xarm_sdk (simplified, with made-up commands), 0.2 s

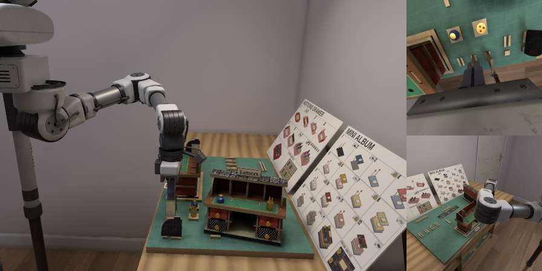R 592 -96 66, 0 0 -100, -17 -98 0, 3. Base. Camera 544 -921 506, 15 94 -29, 99 -15 3
arm.set_servo_cartesian([592.4, -95.7, 65.8, 179.8, -0.2, -10.0])
arm.set_gripper_position(24)
base.move(0.0, 0.0, 0.0)

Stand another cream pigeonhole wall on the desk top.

arm.set_servo_cartesian([592.4, -95.5, 65.7, 179.8, -0.2, -10.0])
arm.set_gripper_position(0)
